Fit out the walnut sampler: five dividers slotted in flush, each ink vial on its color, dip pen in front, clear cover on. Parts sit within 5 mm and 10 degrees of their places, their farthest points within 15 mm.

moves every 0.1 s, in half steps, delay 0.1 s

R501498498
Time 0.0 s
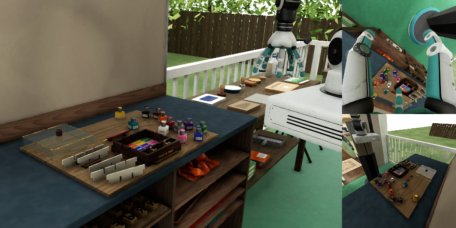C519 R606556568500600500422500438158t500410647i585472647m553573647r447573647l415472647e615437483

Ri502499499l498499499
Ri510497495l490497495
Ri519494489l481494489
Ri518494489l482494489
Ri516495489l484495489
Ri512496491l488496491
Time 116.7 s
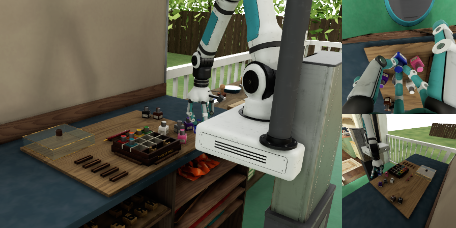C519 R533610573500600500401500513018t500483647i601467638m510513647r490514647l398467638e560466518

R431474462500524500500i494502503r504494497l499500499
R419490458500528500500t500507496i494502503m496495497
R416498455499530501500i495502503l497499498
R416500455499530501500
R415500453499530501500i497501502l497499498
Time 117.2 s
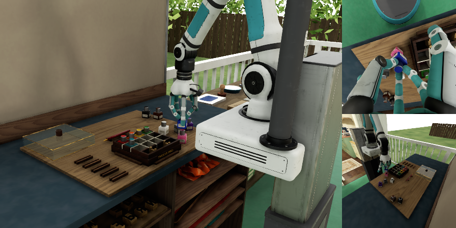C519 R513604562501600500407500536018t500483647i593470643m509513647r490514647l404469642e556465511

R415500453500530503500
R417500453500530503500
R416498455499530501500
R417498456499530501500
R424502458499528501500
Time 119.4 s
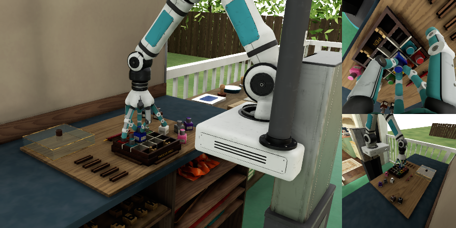C519 R474610542500600501432499574018t500483646i590471644m509513647r490514647l402468642e536472510

R503518500
R504526499
R503530500
R503528500
R503520500t500505498i499500500m498496498r503496498
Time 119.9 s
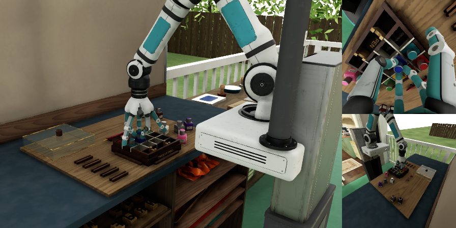C519 R474617542501600502432499573018t500483646i590471644m509513647r490514647l402468642e531474512

Rt500502499m499499499r501499499l499500500
Rt500499500i501500500m500501500r500501500
R504498502i501500500m500501500
R503494503t500499500m501501500r499500500
R503482503t500499500r499501500l501500501
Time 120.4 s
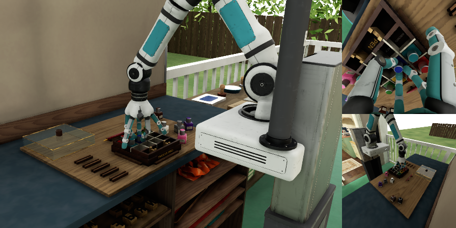C519 R474619542501600502432499573020t500482647i591471644m510514647r489516647l402469641e530475513

R507470505
R522470521500504500500t500496500m502503500r498503500
R539476543499506501500t500495500i511496494m504505500r497504500l493498495
R555486564499510501500i515495491l489496492
R564496577500512500500i515495491m502503500l492497494
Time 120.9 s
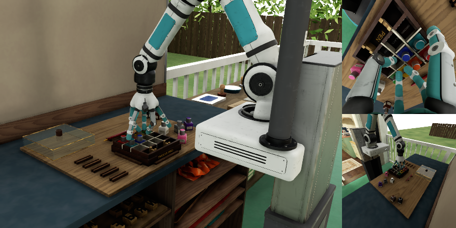C519 R480613549500600502434499576029t500478647i596469642m513517647r487518647l400468640e535472513

R569500583500512500500i511496492l495498496
R569498583500514500500i508497493l496499497
R571498582500514500500i504499497l496499496
R571498582500514500500i504499496l496499496
R569498583500514500500i504499496
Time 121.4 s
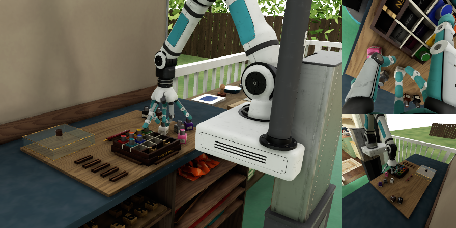C519 R499613572500600501445499583032t500476647i609464632m514519647r486520647l393465634e543472522

R569498583500512500500l497499497
R568498581500512497500
R568498581500514497500
R563498575500514500500
R556500565500510500500
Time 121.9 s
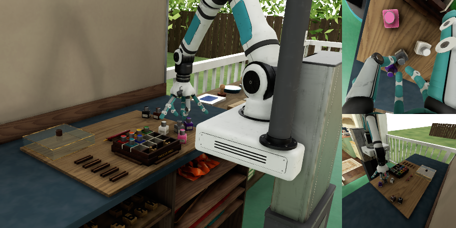C519 R518613595500600500456500590032t500476647i613463629m514519647r486520647l394466636e550475533

R540502545501506499500
R523506522501504499500
R508504509
hold
hold
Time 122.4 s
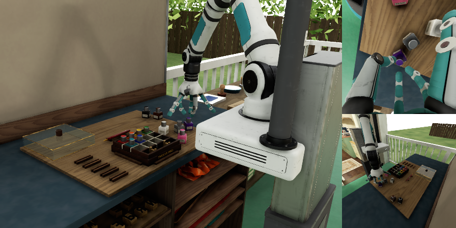C519 R525614604500600500460500592032t500476647i613463629m514519647r486520647l395466636e553478539

hold
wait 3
R502498496
hold
hold
hold
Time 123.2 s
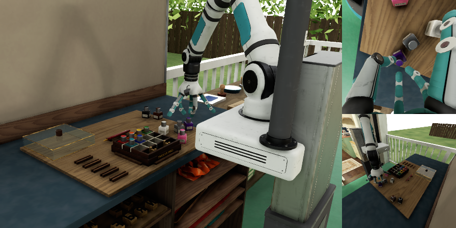C519 R525614603500600500460500592032t500476647i613463629m514519647r486520647l395466636e553478538

R500506500
R500514500
R500522500
R500524500
R500522500
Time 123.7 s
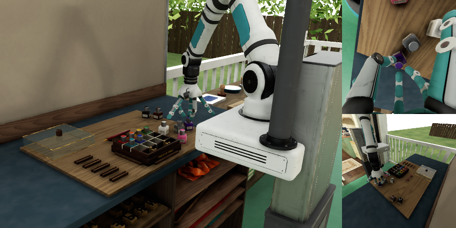C519 R524618604500600500460500592032t500476647i613463629m514519647r486520647l395466636e552479540

R501516499
R501508499
hold
hold
Rt500502500m499498500r502498500l493498493
Rt500505500m497495500r504495500
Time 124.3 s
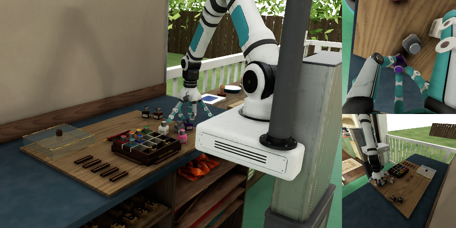C519 R524621604500600500460500592032t500476647i613463629m514519647r486520647l394466636e551481543

Rt500505500
Rt500505500m496495500r504495500
Rt500505500m496495499r504494499
Rt500505500m496495499r504494499
Rt500502499m499498499r502497498
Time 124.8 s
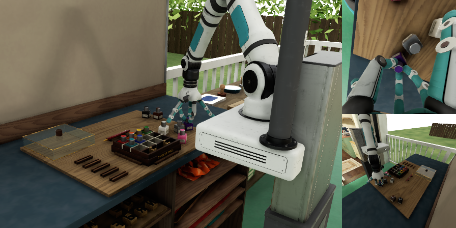C519 R524621604500600500460500592019t500482647i613463629m510514647r490515648l392465634e551481542

Rt500505497i498501502m497496498r503495497l497499497
R501496499t500507495i494502505m496495496r505494495l501500500
R501484499r504494496l503501503
R500466497i494502505l505501504
R499442496i494502505l504501503
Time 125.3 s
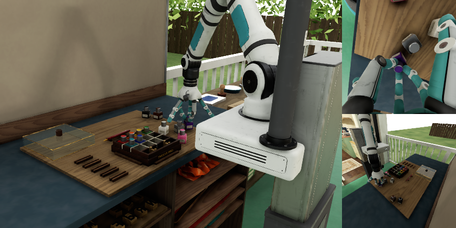C519 R524619604500600500460500592018t500483646i608465633m510513647r490514647l395466637e551481542

R493422490500498500500i494502505
R480428472500490500500i494502504l503501502
R464448451500484500500i494502504
R448472434500478500500i493502504l502501501
R439490423499474501500i493502504l503501502
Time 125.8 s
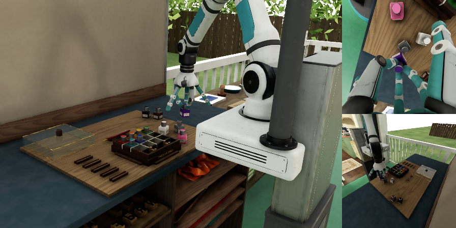C519 R518602596500600500452500588018t500483646i599468639m510513647r490514647l400467640e553472530

R438498419499474501500i493502504l504501502
R438498419500474500500i493502503l504501502
R438498419500472500500
R438498419499472501500i497501502l504501502
R438498419499474501500l504502502
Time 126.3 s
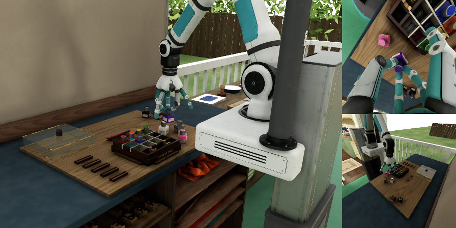C519 R500602573501600501431500572018t500483646i590471644m510513647r490514647l405469642e549469519

R439498420499474501500
R440498425499474501500l503501502
R445502431499476501500l503501501
R463514450499482501500
R480524472499490501500
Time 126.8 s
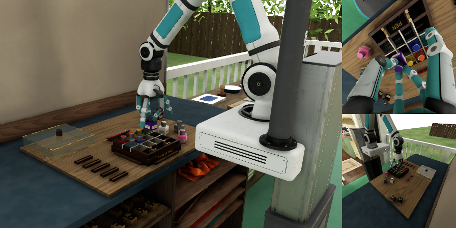C519 R483603552501600500416500554018t500483646i590471645m510513647r490514647l410471645e543469512

R492528488
R500526497
R503514500
hold
R503498500
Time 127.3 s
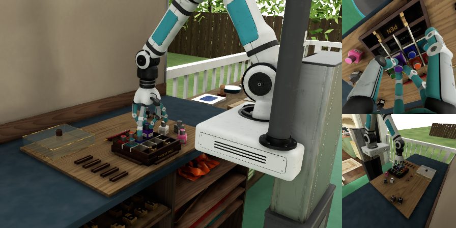C519 R481609550500600500414500552018t500483646i589471645m510513647r490514647l411471645e538471513

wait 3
R504498502
hold
R504496502
hold
hold
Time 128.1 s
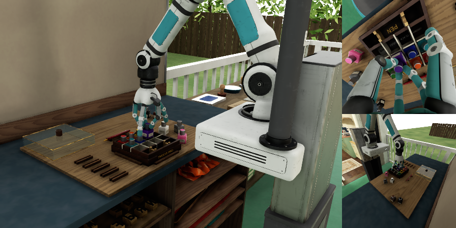C519 R481609550500600500414500552018t500483646i589471645m510513647r490514647l411471645e538471513

hold
R501506501503498500500
R500516503
R501526501
R501532501
R503532500
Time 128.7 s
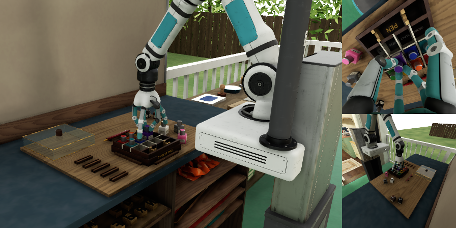C519 R481613551500600501414500551018t500483646i589471645m510513647r490514647l411471645e536473515

R503528500t500505497m497497498r504496497
Rt500502499m499499499r501499499
Rt500499500m500501500r499500500
R506496500r499501500
R504494502t500499500m501501500
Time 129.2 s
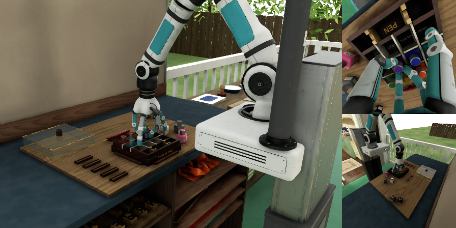C519 R481619551500600501414500551019t500482647i589471645m510514647r489514647l411471645e533475517

R503482500t500499500r500501500
R504468502500498500500
R522464507500494500500t500496500i502500499m503504500r497504500l498499499
R542468516500488500500t500496500i512496493m503505500r497504500l489496494
R568480528499478499500t500496500i516495490l484495491
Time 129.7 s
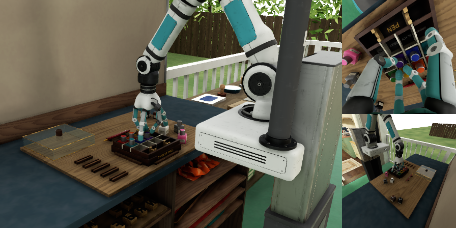C519 R482613551500600501413500549023t500480647i590471645m511515647r489516647l411471645e537472515

R589492539497472500500i516495489
R598498543499468501500i512496491l488496491
R598500540500468500500i509497493l491497492
R589500536501470499500i506498495l492497494
R573500531501476499500
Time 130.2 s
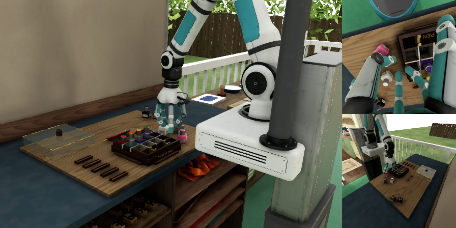C519 R505611561499600500403500524032t500476647i610465632m514519647r486519647l392465633e549468516

R547508519500486500500
R522516510500492500500i502499498l499500499
R508512503
hold
Ri501500499
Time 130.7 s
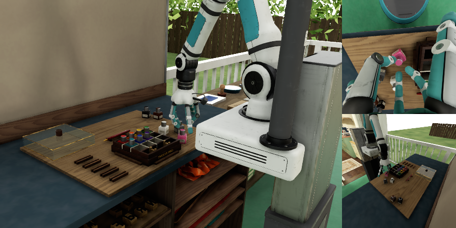C519 R516614566499600500401499511032t500476647i612464630m514519647r486519647l388464629e552468519

hold
R501500499
R501506499
R500514500
R501520501
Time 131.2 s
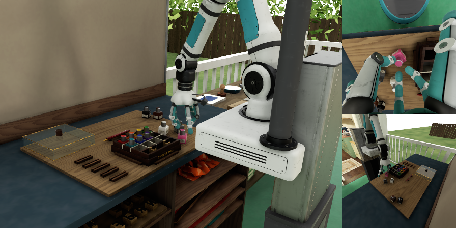C519 R516615566500600500401500511032t500476647i613464629m514519647r486519647l388464629e552468519

R501524501
R501522501
R500516500t500502500m499498500r502498500
R501508499t500505500m497496500r504495500
Rt500505500m497496500r504495499
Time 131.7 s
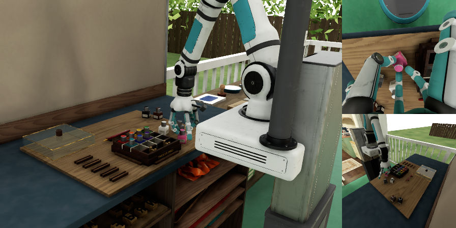C519 R516621566500600500401500511030t500477647i613464629m514519647r487519647l388464629e549471524

Rt500505500m497495500r504494499
Rt500505500m497495500r504495500
Rt500505500m497495500r500499500
Rt500500499m496495499
Rt500504498i499500501m498497498r502496498l500500501
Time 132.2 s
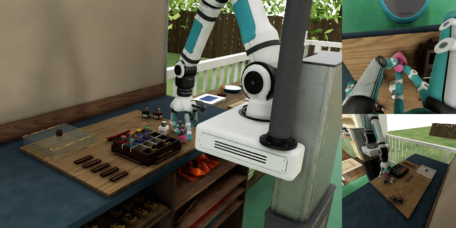C519 R516621566500600500401500511019t500482648i613464629m510513648r490514648l388464629e548471524

R503500500t500507496i496501504m496495496r505493496l502501502
Rt500507497i494502505m498497497r505494497l505502505
R503496500i494502506r504495497l506502505
R501486499i495502504l506502505
R501472499i494502505m497497498l506502505
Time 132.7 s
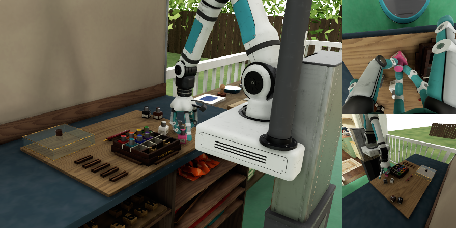C519 R516620566500600500401500511018t500482647i607465634m510513647r491513647l392465633e548471524

R494454497500504500500i494502504l506502505
R485442495500510500500t500507497i495501504m497496498l506502504
R462452488500522500500t500507496i497501502m496496497r504494496l506501504
R439472483500536500500t500508496i496501503m496495497r504493496l505501503
R420488478499544499500i498501501l506502504
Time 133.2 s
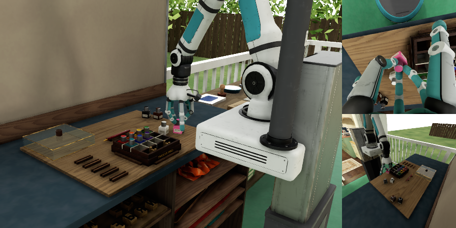C519 R510609564500600500403500524017t500483647i601467639m510513647r491513647l401468640e552467516

R413496476500548500500i497501502
R422498479500544500500
R440498484499536501500i497501502l503501501
R465504491500522503500
R485508495500510503500
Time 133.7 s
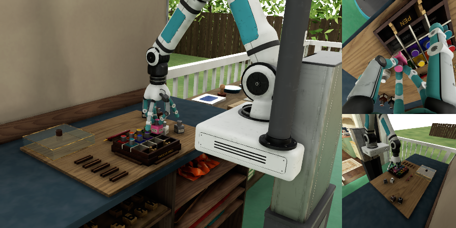C519 R489608559501600500419500559017t500483647i597469642m510513647r491513647l407470644e543470516

Rl503501501
R503500500
hold
R503498500
hold
R501500501503504500500
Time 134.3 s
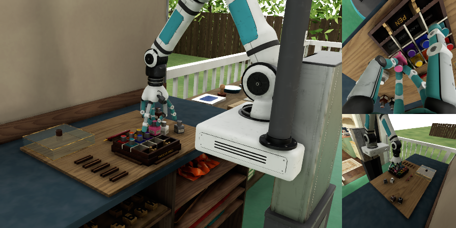C519 R488609559500600500421500561017t500483647i596469643m510513647r491513647l410471644e541471516

R500502503504506499500
R501510501
R503518500
R503526500
R503530500
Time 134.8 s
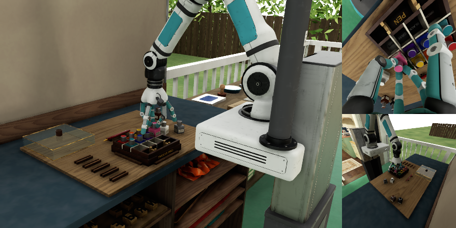C519 R488612559501600502423499563017t500483647i596469643m510513647r491513647l410471644e539472517

R503528500
R503522500t500506497m497497498r502495498
R503510500t500502499m499499499r501498499
Rt500499500m501500500r500501500
R503496500m501501500
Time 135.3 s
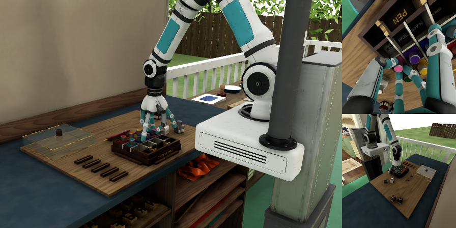C519 R488619559501600502423499563018t500482647i596469643m510513647r490514647l410471644e536475520

R503494500t500499500r499501500
R503482500t500499500m500501500
R503470506m500501500
R503464527t500496500m502504500r498503500
R503468551t500495500i508497494m504505500r496505500l489496494
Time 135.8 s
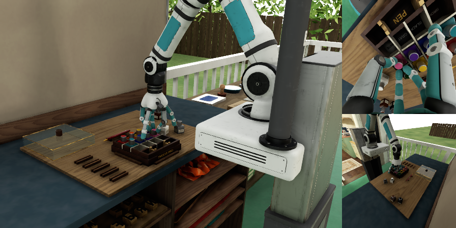C519 R488615560500600502423499563021t500480647i596469643m511514647r489515647l410471644e538473519

R504480580i513496491l487496492
R503494599500498500500i513496490m502503500l484495490
R504498606i510497492l486495490
R504498606500498500500t500500499i506498494r500500499l490496492
R506498605500498500500l494498495
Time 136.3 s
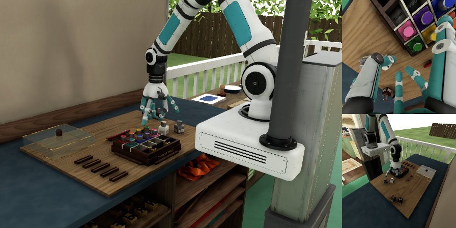C519 R488611582500600501422499563033t500475647i608465633m514519647r486520647l394466635e538477528

R506500605500498500500i503499498
R504498606500498500500l496499497
R504498606500498500500l497499497
R503498605
R503500602501498501500
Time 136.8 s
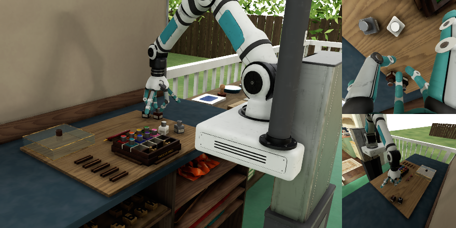C519 R489611612501600500421501561032t500476646i613463629m514520647r486519646l388464630e536489544

R502500595
R504500582
R502508552
R503516524500500500500
R501510507
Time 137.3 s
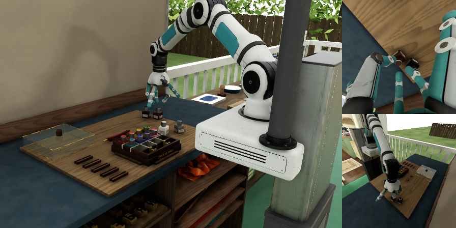C519 R489612636500600500420500560032t500476646i613464629m514520647r486519646l387463629e535504556

hold
hold
hold
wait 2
R500498497
hold
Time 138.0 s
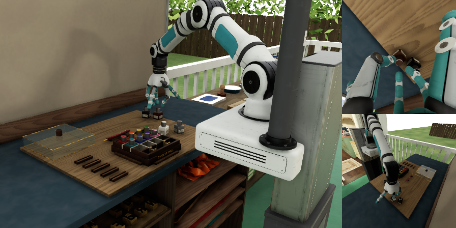C519 R489614637500600500420500560032t500476646i613464629m514520647r486519646l387463629e535506558

R500498497
hold
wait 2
R501504499
R500512500
R500522500
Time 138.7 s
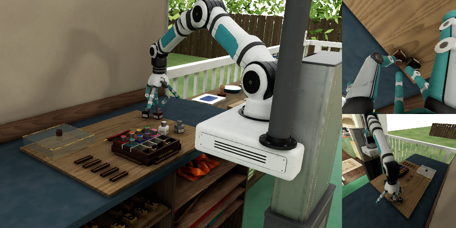C519 R489614637500600500420500560032t500476646i613464629m514520647r486519646l387463629e535506558

R501526499501498501500
R501522499
R501514499500500500500
R501506499
hold
